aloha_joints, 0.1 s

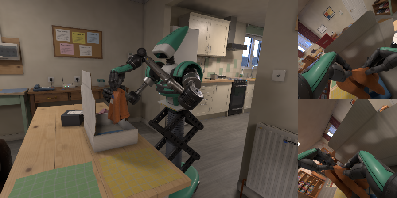R joints 44 14 -45 103 37 -29 89, 536 159 1038, -1 100 -6, 100 1 -1, 2, tips 15 36 126, 22 52 126, 5 54 127, -13 49 122, -27 49 110. L joints 67 51 -32 119 47 -94 42, 544 215 1081, 21 0 -98, -98 0 -21, 0, tips 15 -37 125, 22 -49 125, 8 -50 126, -12 -47 122, -27 -49 109. Torso joints 219. Base. Camera 780 1028 1205, -46 -86 -21, -88 47 3
[1.175, 0.881, -0.563, 2.085, 0.823, -1.645, 0.740, 0.00, 0.015, -0.037, 0.125, 0.022, -0.049, 0.125, 0.008, -0.050, 0.126, -0.012, -0.047, 0.122, -0.027, -0.049, 0.109, 0.775, 0.249, -0.789, 1.798, 0.652, -0.504, 1.550, 0.02, 0.015, 0.036, 0.126, 0.022, 0.052, 0.126, 0.005, 0.054, 0.127, -0.013, 0.049, 0.122, -0.027, 0.049, 0.110, 0.219, 0.000, 0.000, 0.000]

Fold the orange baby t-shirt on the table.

[1.175, 0.881, -0.563, 2.085, 0.824, -1.646, 0.741, 0.00, 0.021, -0.076, 0.104, 0.019, -0.028, 0.115, 0.005, -0.039, 0.120, -0.012, -0.048, 0.122, -0.027, -0.050, 0.109, 0.825, 0.261, -0.790, 1.820, 0.648, -0.605, 1.552, 0.00, 0.021, 0.080, 0.103, 0.018, 0.029, 0.115, 0.005, 0.040, 0.120, -0.012, 0.047, 0.122, -0.027, 0.049, 0.110, 0.219, 0.000, 0.000, 0.000]
